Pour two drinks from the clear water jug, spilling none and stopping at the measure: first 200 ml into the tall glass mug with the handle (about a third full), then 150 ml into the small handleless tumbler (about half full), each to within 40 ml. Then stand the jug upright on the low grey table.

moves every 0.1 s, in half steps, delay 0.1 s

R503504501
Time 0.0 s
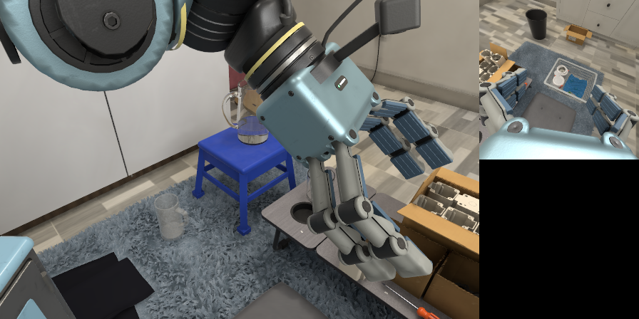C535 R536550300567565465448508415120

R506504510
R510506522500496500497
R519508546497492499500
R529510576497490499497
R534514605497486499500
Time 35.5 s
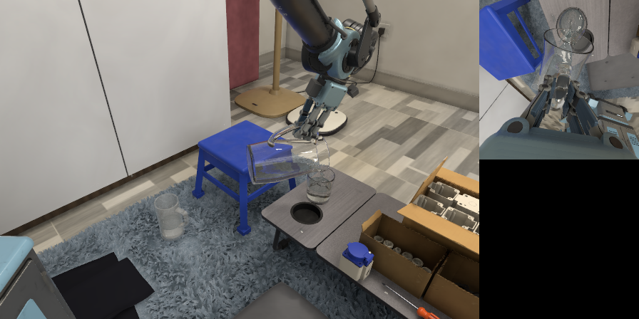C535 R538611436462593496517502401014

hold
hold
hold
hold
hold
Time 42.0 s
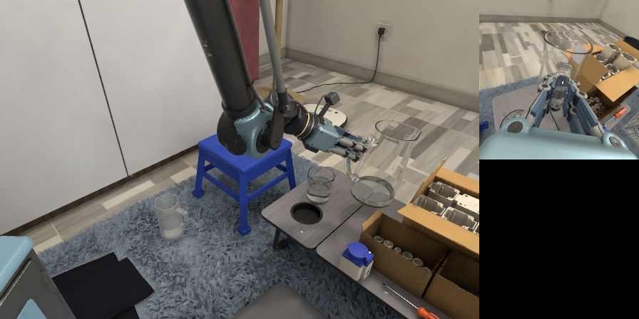C535 R571615420587548511512502401014

R505552504
R501532502
R500520500
R498510501502500495500
hold
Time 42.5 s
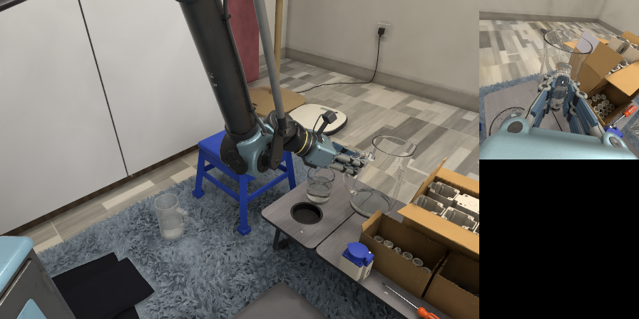C535 R572626421588547511511502401014

hold
R500500500500500496500
R500500500501500493500
hold
R498508501501500493500
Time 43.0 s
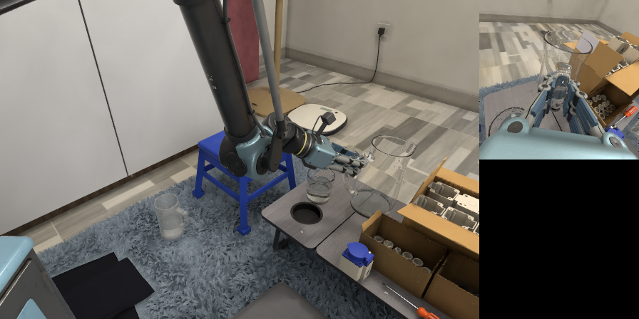C535 R571626421588545511511502401014

R496522500499502494500
R494530501
R493530499
R493522499
R494514501500500496500
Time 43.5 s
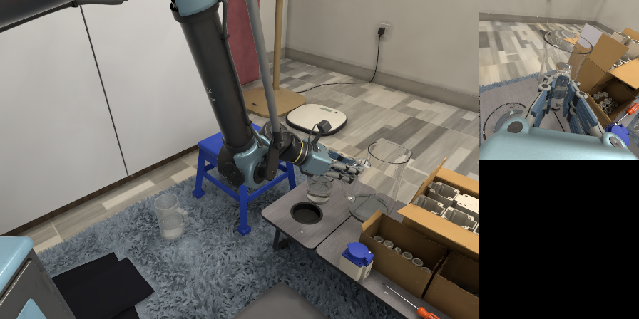C535 R570632420590543510510502401014

R494512501
R496510500
R498510501
hold
hold
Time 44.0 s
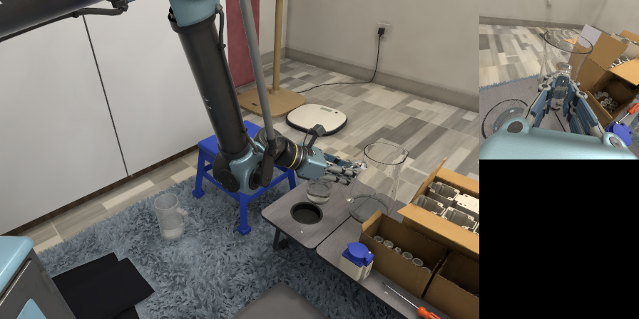C535 R569633421591540510511501401014

R500502500500500496500
hold
hold
hold
R500502500501500497500
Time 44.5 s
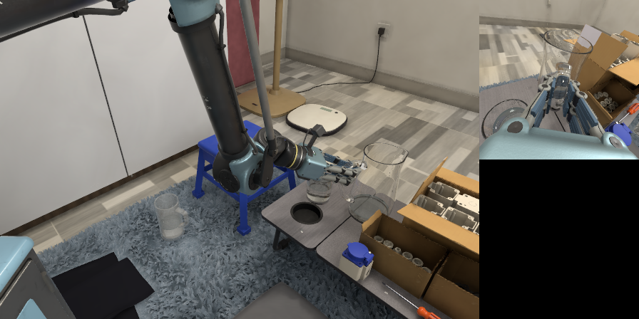C535 R569633421591540510511501401014

R500500500
hold
hold
R500502500500500496500
hold
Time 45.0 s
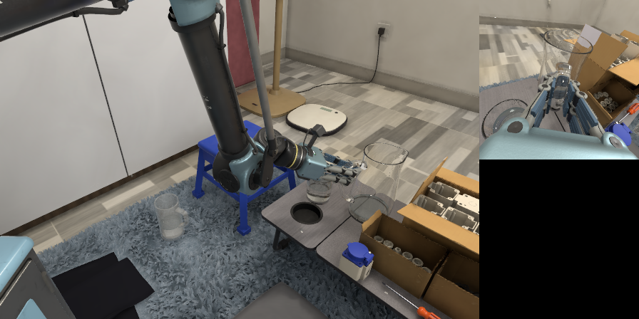C535 R569633420591540510511501401014

R501504502500500500510
R501504502500500500507
hold
hold
R503506501499500503527
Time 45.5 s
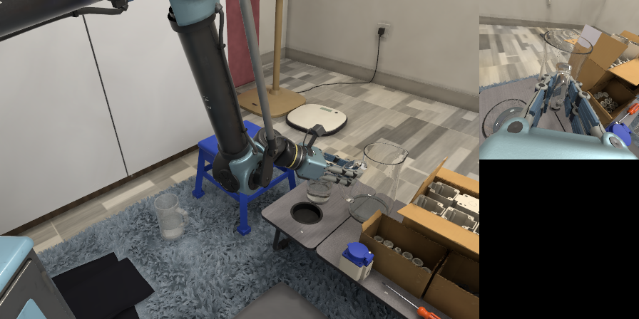C535 R568633421591540510511501401024

R503506501499502507500
R500500500499502507500
R493490499
R487474501499500503506
R482458501
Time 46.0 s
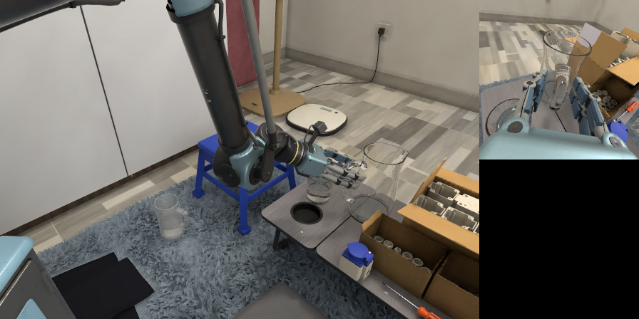C535 R568631420589544510510501401057

R478442498500500500524
R476428498
R476422498500500500537
R479424500
R484434500500500500525
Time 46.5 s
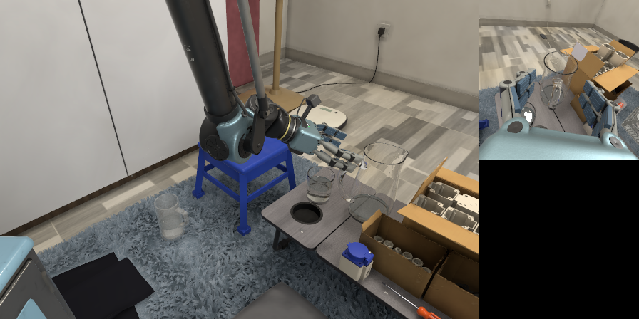C535 R561612420589544510510501401104

R488452500
R494472501
R499490503
hold
hold
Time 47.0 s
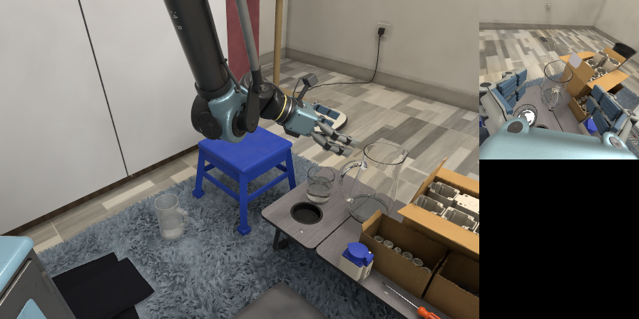C535 R559601420589544510510501401120

hold
hold
R502506499
hold
hold
